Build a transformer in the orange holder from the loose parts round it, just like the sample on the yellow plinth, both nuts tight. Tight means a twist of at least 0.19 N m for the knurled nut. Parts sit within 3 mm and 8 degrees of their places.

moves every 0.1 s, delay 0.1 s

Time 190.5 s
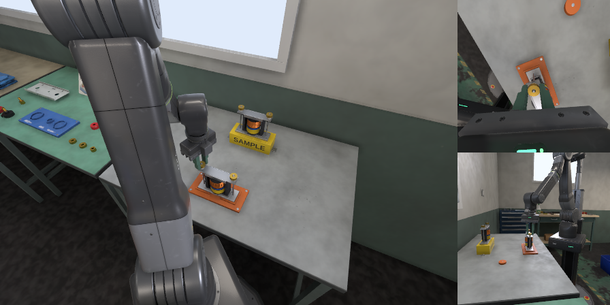C546 R477643374500600500580500560023e469510319 E473547

R500499499500531500509
R500499499500511500500
hold
hold
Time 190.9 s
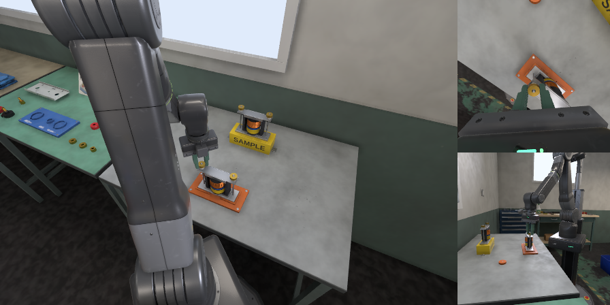C546 R477643374500600500594500535032e469510319 E473547

hold
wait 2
R500500499500478500500
R500500499500456500500
R500499499500450500500
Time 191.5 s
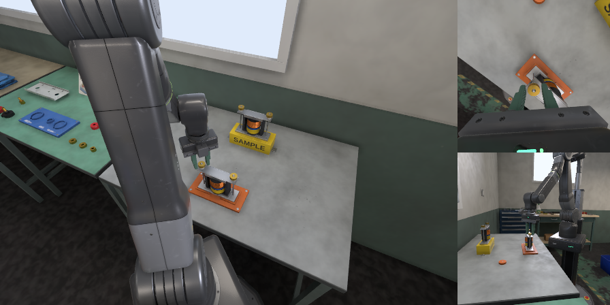C546 R477643374500600500588500548032e469510319 E473547

R500499500501450500500
R500500500501449500500
R500500499500449500500
R500500499500450500500
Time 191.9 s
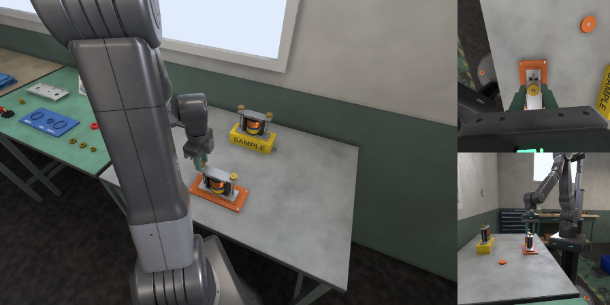C546 R477643374500600501520500598032e469510319 E473547

R500499499500450500500
R500499499500449500500
R499500500500449500500
R499500500500449500500
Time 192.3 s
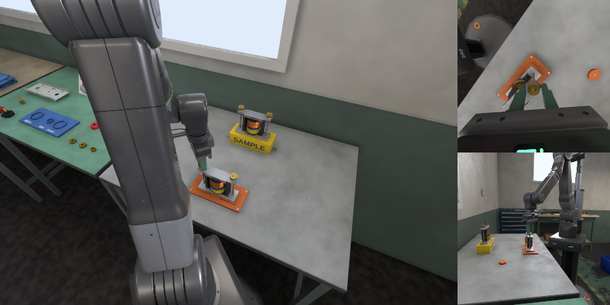C546 R477643374500600500454500589032e469510319 E473547

R500499499501449500500
R500499499501450500500
R500500499500450500500
R500500499500449500500
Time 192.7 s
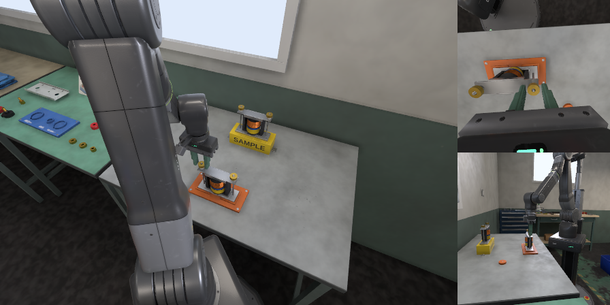C546 R477643374499600501402499521032e469510319 E473547

R500500499500449500500
R500499499500449500500
R500499500500450500500
R500499500501450500500
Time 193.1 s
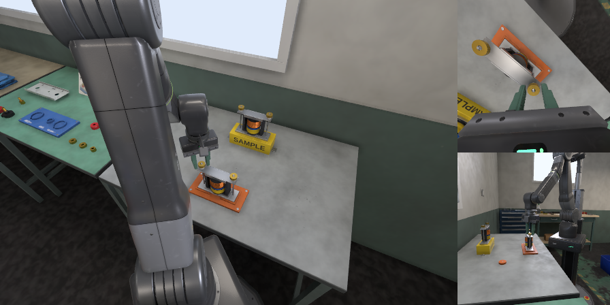C546 R477643374499600500411499454032e469510319 E473547

R500500499501449500500
R500500499500449500500
R500500499500449500500
R500499499501449500500
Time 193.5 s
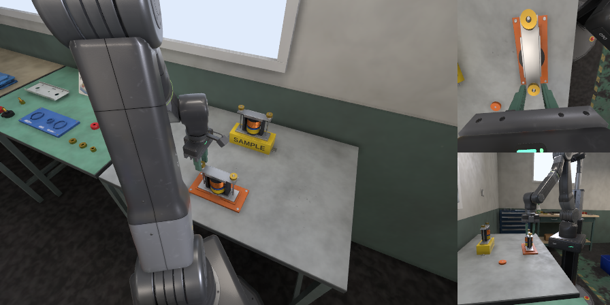C546 R477643374499600499478499402032e469510319 E473547

R500499499501450500500
R500500499500450500500
R500500500500449500500
R500499500501449500500
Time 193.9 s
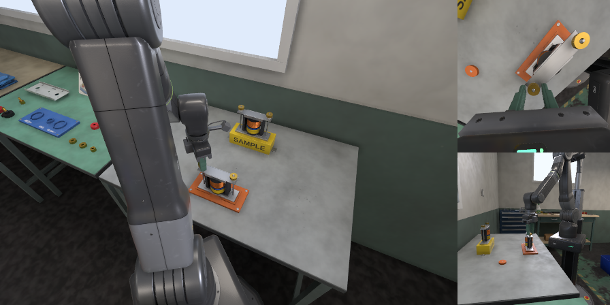C546 R477643374499600499544500410032e469510319 E473547

R500499499501450500500
R500500499500450500500
R500500499500453500468
R500500499500473500500
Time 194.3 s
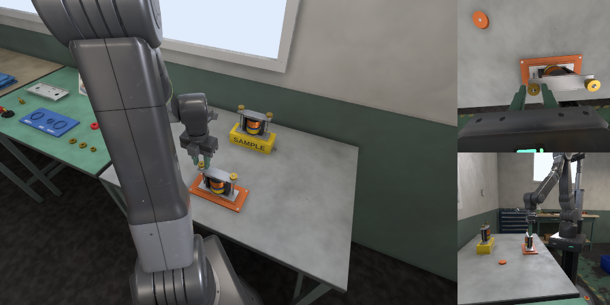C546 R477643374500600500595500467032e469510319 E473547

R500500499500499500500
R500500499500526500500
R500500499500545500500
R500500499500552500500
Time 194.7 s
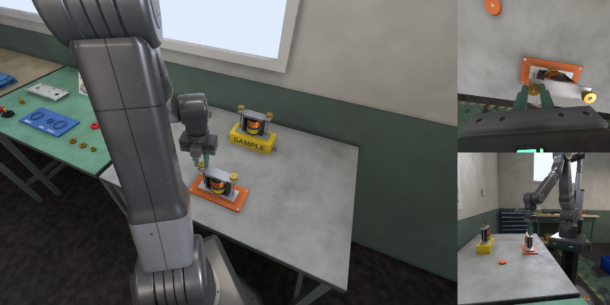C546 R477643374500600499596500473023e469510319 E473547

R500500499500554500500
R500500499500554500500
R500500499500554500500
R500500499499554500500
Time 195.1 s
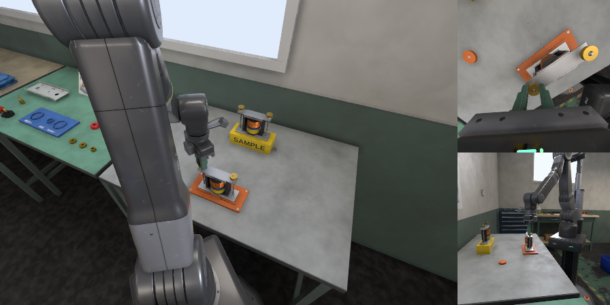C546 R477643374499600500547500412023e469510319 E473547

R500500499499554500500
R500500499499554500500
R500500499499554500500
R500500499499554500500
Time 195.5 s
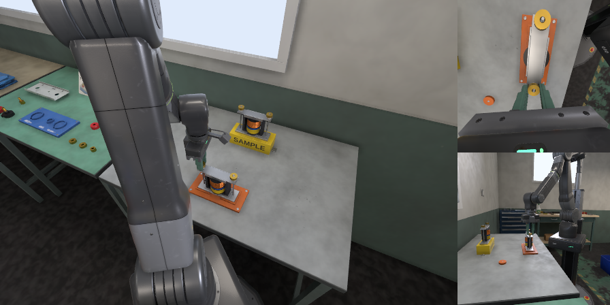C546 R477643374499600500456500410023e469510319 E473547

R500500499499554500500
R500500499499554500500
R500500499499554500500
R500499499499554500500
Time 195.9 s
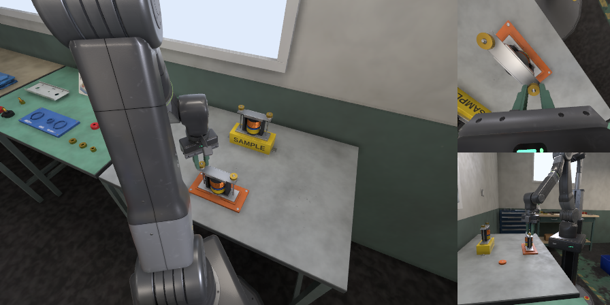C546 R477643374499600500404499471023e469510319 E473547

R500499499500554500500
R500499499500554500500
R500499499500554500500
R500499499500554500500
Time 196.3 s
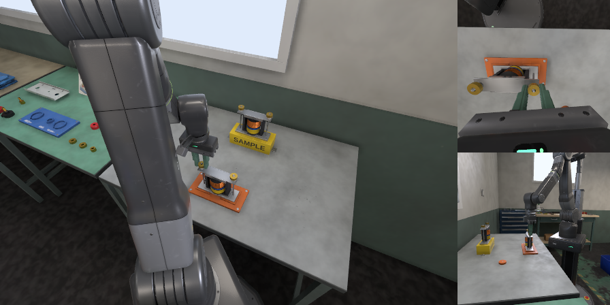C546 R477643374500600500414499551023e469510319 E473547

R500499499500554500500
R500499499500554500500
R500499499500554500500
R500499499500554500500
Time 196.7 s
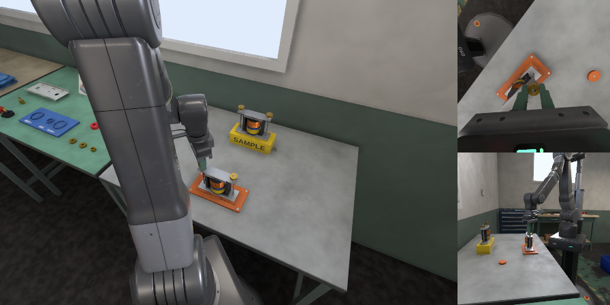C546 R477643374500600501470499595023e469510319 E473547

R500499499500554500500
R500499499500554500500
R500499499500554500500
R500499499500554500500
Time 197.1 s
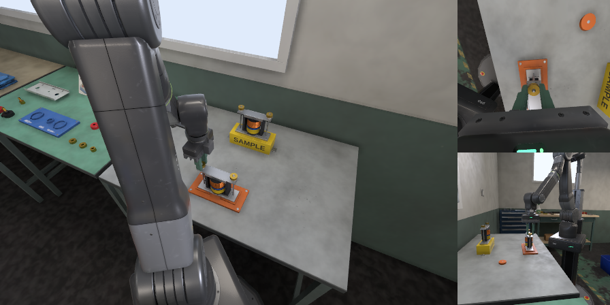C546 R477643374500600500559499581023e469510319 E473547

R500499499500550500510
R500499499500531500509
hold
hold
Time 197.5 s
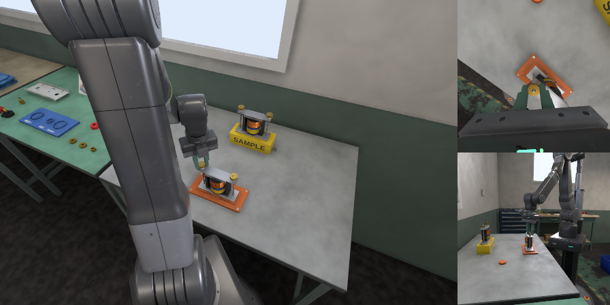C546 R477643374500600500593500536023e469510319 E473547

hold
hold
hold
hold
R500500500500479500500
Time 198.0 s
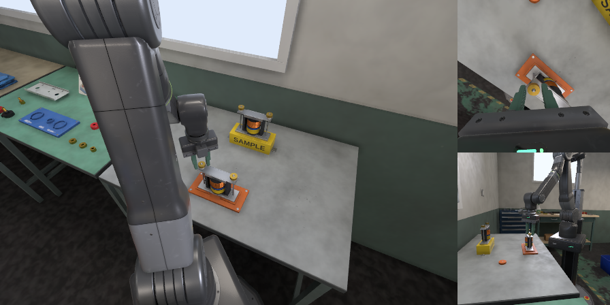C546 R477643374500600500594500535032e469510319 E473547

R500500499499457500500
R500499499499449500500
R500499499500449501500
R500500499500449501500
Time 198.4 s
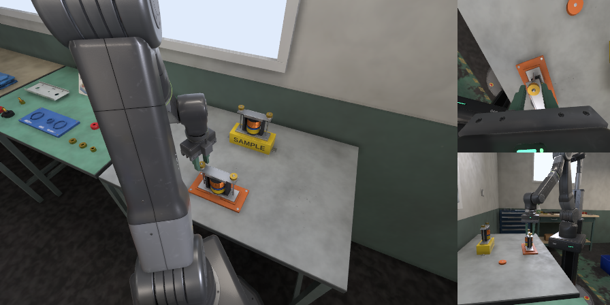C546 R477643374500600500548500588032e469510319 E473547

R500500499500449500500
R499499500500449500500
R500499500500450500500
R500500499500450500500
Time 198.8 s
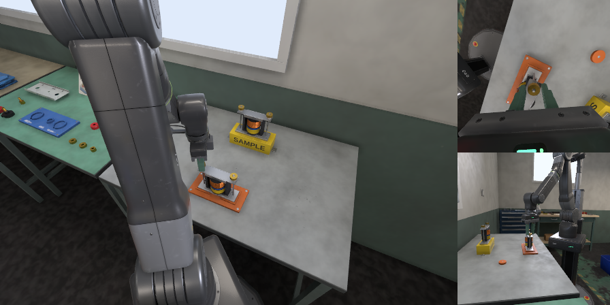C546 R477643374500600500472500596032e469510319 E473547

R500500499500449500500
R500500499500449500500
R500499499500449499500
R500499500500449499500
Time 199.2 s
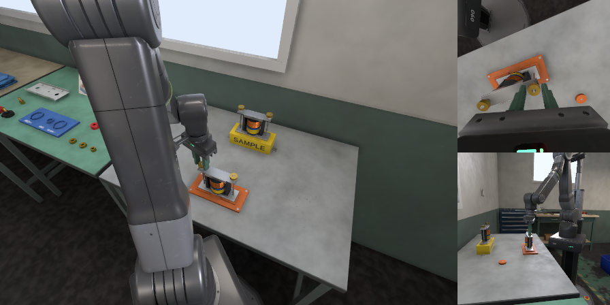C546 R477643374501600500418500557032e469510319 E473547

R500500500499449500500
R500500499499449500500
R500499499500449500500
R500499499500450500500
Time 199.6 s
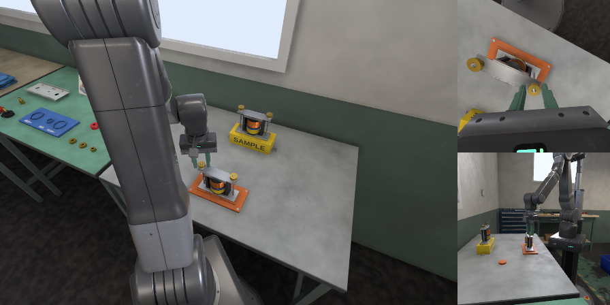C546 R477643374501600500404501472032e469510319 E473547

R500500500500450500500
R500500500500449500500
R500500499500449500500
R499499499500449500500
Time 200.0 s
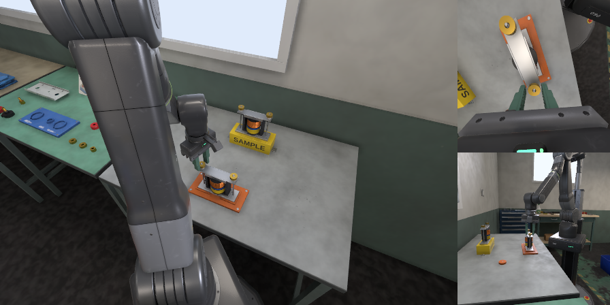C546 R477643374500600501443501418032e469510319 E473547

R499499499500449500500
R500500499500449499500
R500500499500449499500
R500499500500449500500
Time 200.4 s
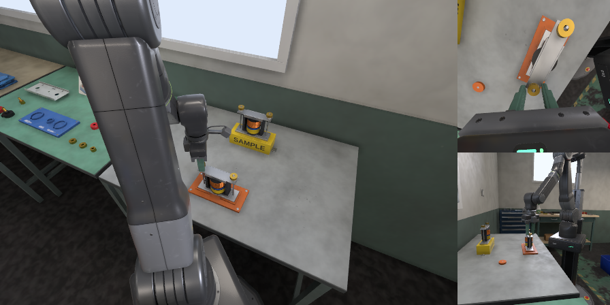C546 R477643374501600501518501402032e469510319 E473547

R500499500500450500500
R500500499500450500500
R500500499499449500500
R500500499499449500500
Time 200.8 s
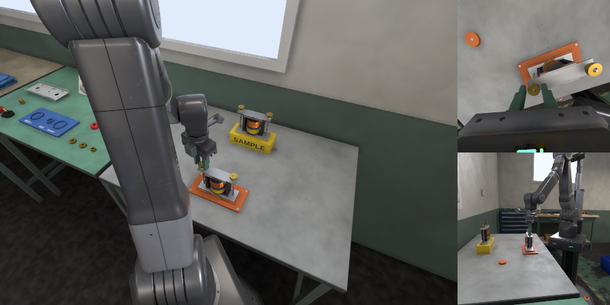C546 R477643374500600500587500451032e469510319 E473547

R499500499500453500468
R500500499500474500500
R500500499500499500500
R500500500501525500500
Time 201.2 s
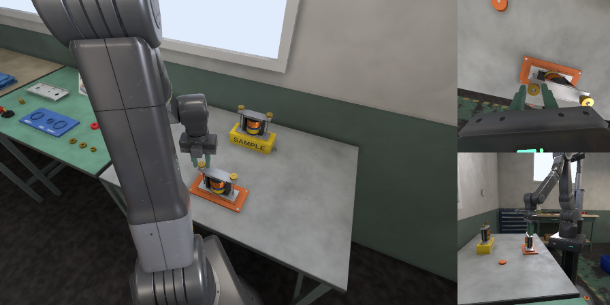C546 R477643374500600500600500490031e469510319 E473547

R500500500501545500500
R500500500500553500500
R500499500500554500500
R500499500501554500500
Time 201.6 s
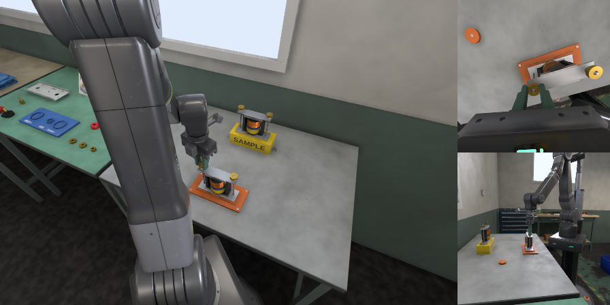C546 R477643374500600500564500424024e469510319 E473547

R500499500501554500500
R500499500501554500500
R500499500501554500500
R500499499501554500500
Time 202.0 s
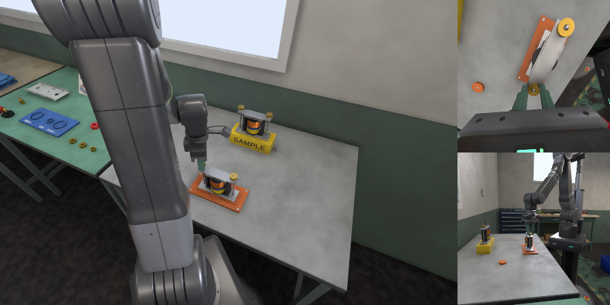C546 R477643374500600500497500400024e469510319 E473547

R500499499501554500500
R500499499501553500500
R500499499501554500500
R500499499501554499500
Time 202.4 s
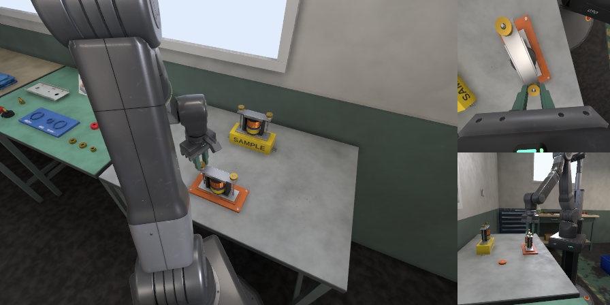C546 R477643374500600500425501434024e469510319 E473547

R500499499500554499500
R500499499500554500500
R500499499501554500500
R500499499501554500500
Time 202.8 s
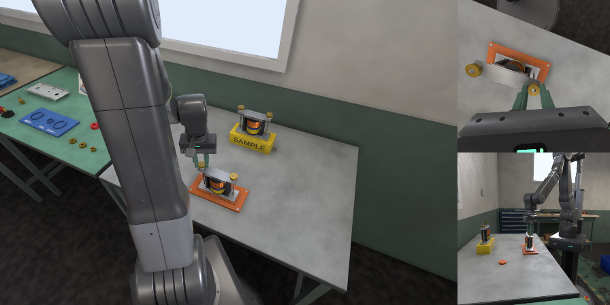C546 R477643374501600500401501511024e469510319 E473547

R500499499500554500500
R500499499500554500500
R500499499500554500500
R500499499500554500500
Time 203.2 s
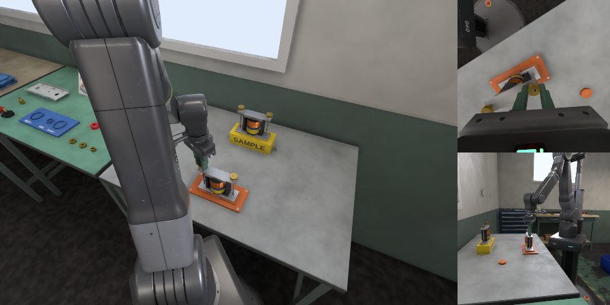C546 R477643374500600500450501587024e469510319 E473547

R500499499500554499500
R500499499500554499500
R500499499500554500500
R500499499501554500500
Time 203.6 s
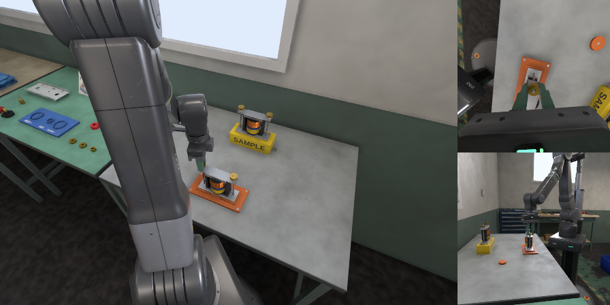C546 R477643374500600499530501595023e469510320 E473547

R500499499501554500500
R500499499500554500500
R500499499500550500510
R500499499500531500509
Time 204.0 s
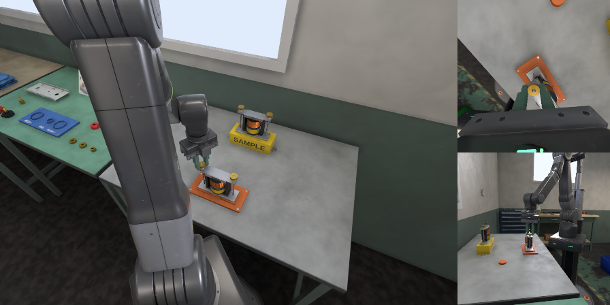C546 R477643374500600500586500552023e469510320 E473547

hold
hold
hold
hold
hold
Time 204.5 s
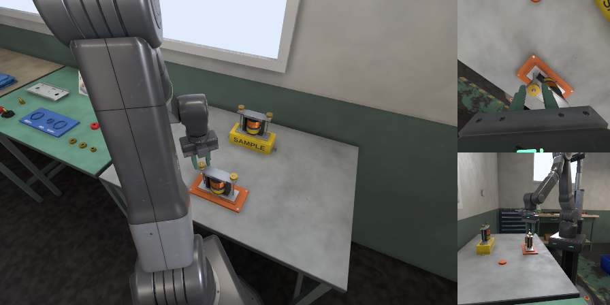C546 R477643374500600500593501536032e469510319 E473547

hold
R500499500501478500500
R500499500501455500500
R499500499500448500500
R499500499500448500500
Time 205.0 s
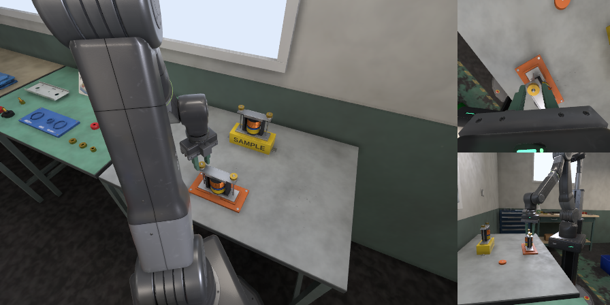C546 R477643374500600500562500579032e469510319 E473547

R500500499500447500500
R500499499500447500500
R500499499500447501500
R500500499500447501500
